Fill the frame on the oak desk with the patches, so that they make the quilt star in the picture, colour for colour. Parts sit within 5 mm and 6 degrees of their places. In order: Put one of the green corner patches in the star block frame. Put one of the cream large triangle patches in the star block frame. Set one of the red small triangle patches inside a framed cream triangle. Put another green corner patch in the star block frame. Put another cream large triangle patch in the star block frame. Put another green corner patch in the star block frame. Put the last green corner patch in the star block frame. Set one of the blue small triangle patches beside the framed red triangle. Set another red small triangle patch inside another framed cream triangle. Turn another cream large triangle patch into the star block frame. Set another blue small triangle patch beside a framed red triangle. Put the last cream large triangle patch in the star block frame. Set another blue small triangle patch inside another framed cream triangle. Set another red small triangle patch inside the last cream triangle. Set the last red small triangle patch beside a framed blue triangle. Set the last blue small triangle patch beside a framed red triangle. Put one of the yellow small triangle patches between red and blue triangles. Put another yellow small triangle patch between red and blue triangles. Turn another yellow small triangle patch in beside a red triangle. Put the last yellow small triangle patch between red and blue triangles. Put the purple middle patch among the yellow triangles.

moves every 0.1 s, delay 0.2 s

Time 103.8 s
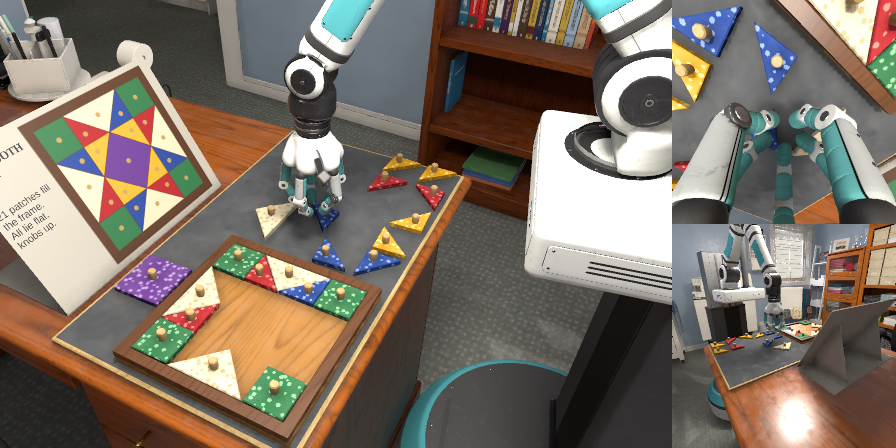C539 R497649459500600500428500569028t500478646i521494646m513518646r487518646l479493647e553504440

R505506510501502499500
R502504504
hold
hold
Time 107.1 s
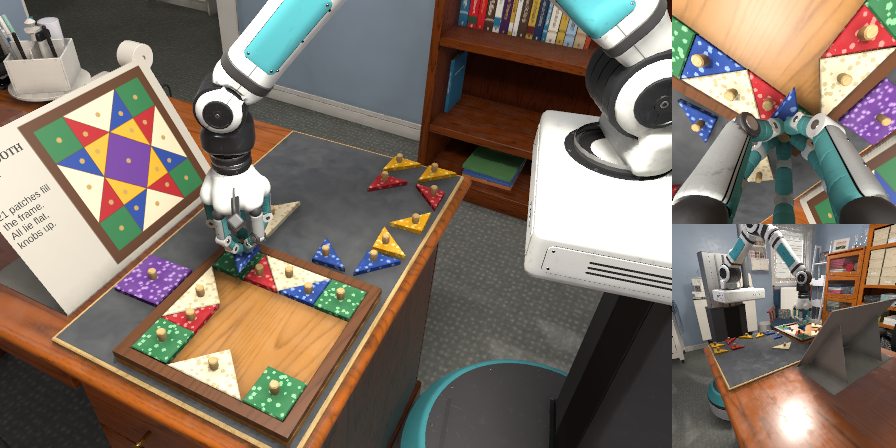C539 R465647425501600500429500571009t500488645i511496646m508510646r492510646l489496646e539514423

R499511497
hold
hold
R501499501
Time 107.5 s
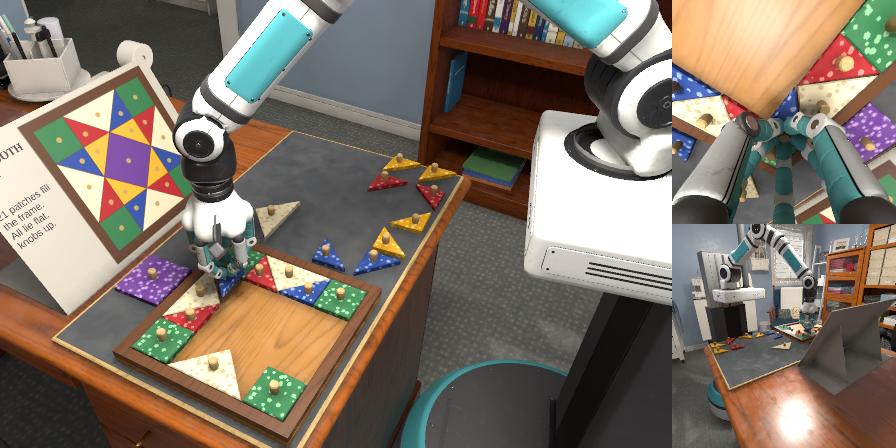C539 R460653419500600501429500570009t500488645i511496646m508510646r492510646l489496646e535520420

hold
hold
hold
R501499501499501500500
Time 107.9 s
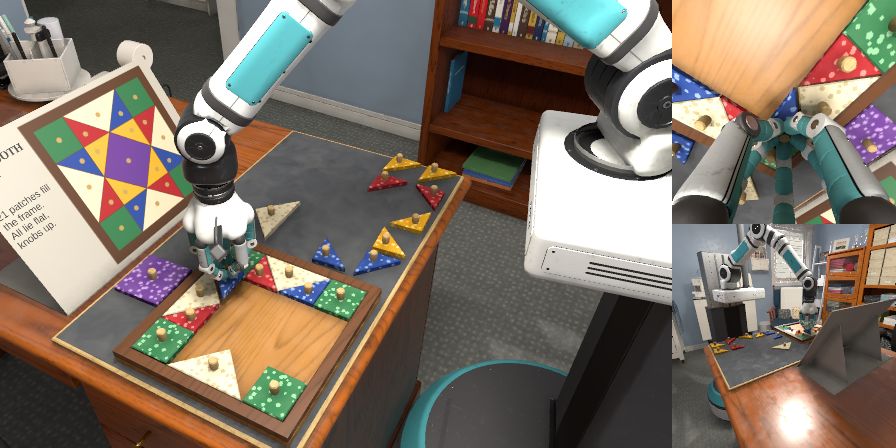C539 R461654419500600500429500570009t500488645i511496646m508510646r492510646l489496646e535520420

R501499501499502500500
R501500500500502500500
R501501500500502500500t500511494m487487489r511485488l518506489
R501504500500502500500
R501506501
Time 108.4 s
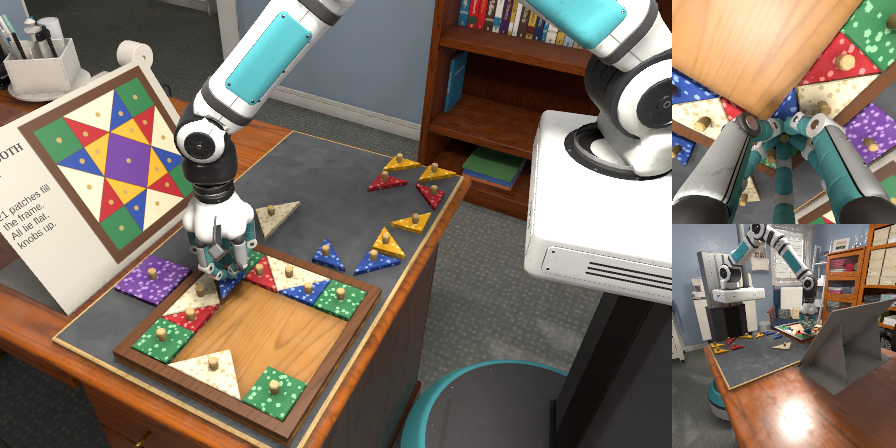C539 R461654419500600500430500571009t500488645i511496646m508510646r492510646l489496646e534521420

R501506501
R501506502t500508495i488504492m490490492r509489491l514505492
R500504503t500503499i496501498m496496498r503496498l505502498
R498502503t500499500i501500500m500501500r500501500l499500500
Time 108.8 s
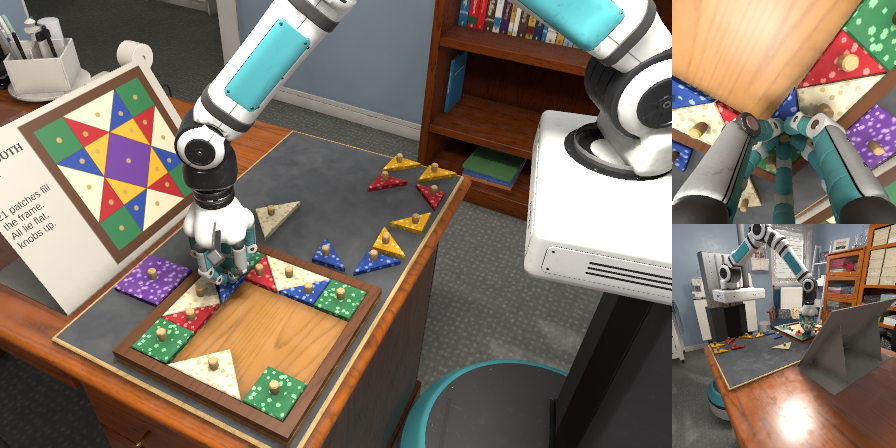C539 R460656419500600500431500573009t500488646i511496646m508510646r492510646l489496647e533522420

hold
R500500501t500499499m500501499r500501499
Ri501500499m500501499r499501499l499500499
R501500501t500497500i503499500m502502500r498502500l497499500
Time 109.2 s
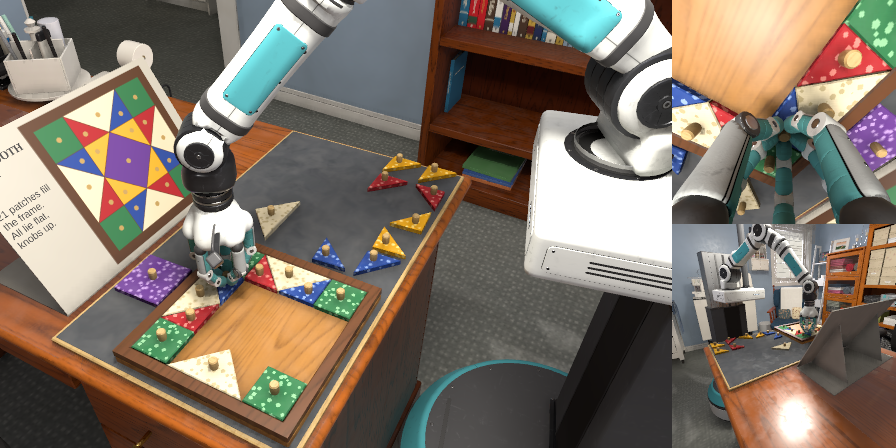C539 R460658420500600500431500573012t500487646i513495646m509511647r492512647l487495647e532523421

Rt500497500i504499500m502503500r498503500l497499500
Ri503499500l497499500
R501498500r499501500l497499500
R501492500t500495500i504499500m502504500r498503500l495499499
